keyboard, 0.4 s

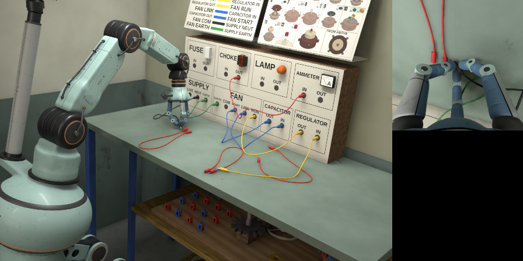R -28 601 1774, 9 97 -22, -34 24 91, 8, tips 0 -13 144, 11 5 146, -11 5 146. Base. Camera 630, 2 34 94, 100 -7 0

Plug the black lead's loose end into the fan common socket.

> r9 x8 index 0 1 0 middle 1 1 -1
